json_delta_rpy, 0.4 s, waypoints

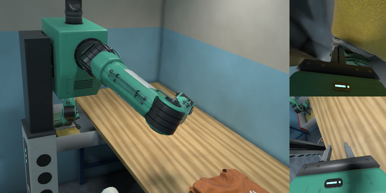R 396 -252 1006, 0 63 -77, 94 -27 -22, 42. L 166 496 713, 22 70 -68, -95 0 -30, 3. Base. Camera -367 -1408 1696, 46 81 -37, 88 -47 6

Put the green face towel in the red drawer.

{"right": {"position": {"x": -0.1, "y": 0.0, "z": 0.0}, "rotation": {"roll": 0.1, "pitch": 0.0, "yaw": 0.0}}, "left": {"position": {"x": 13.2, "y": 3.5, "z": 1.0}, "rotation": {"roll": 0.0, "pitch": -0.1, "yaw": -0.1}, "grip": 0.00}, "base": {"forward": -0.1, "left": 0.0, "turn_left": 0.0}}
